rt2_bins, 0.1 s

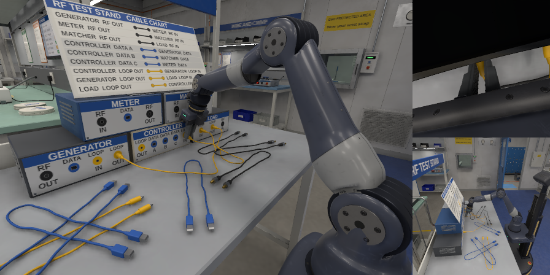R 666 -116 54, 36 1 -93, 1 -100 -1, 13. Base. Camera 86 426 319, 63 -71 -33, -74 -67 2

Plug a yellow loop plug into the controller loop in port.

0 128 128 128 128 128 128 255 128 128 128
